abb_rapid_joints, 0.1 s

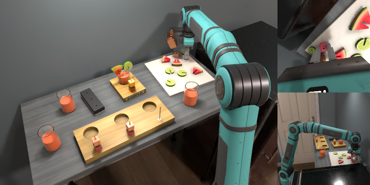R joints 13 17 84 0 79 -80, 806 -170 912, 0 0 -100, -92 39 0, 23. Base. Camera -83 330 1625, 69 -18 -70, -29 -96 -5
MoveAbsJ [12.9,16.7,83.9,-0.1,79.3,-80.0], vmax, fine, tool0;
g_MoveTo 22.8;
Set_base [0.0,0.0,0.0];

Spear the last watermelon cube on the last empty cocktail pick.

MoveAbsJ [12.9,16.7,83.7,-0.1,79.6,-80.0], vmax, fine, tool0;
g_MoveTo 19.9;
Set_base [-0.2,0.0,0.0];
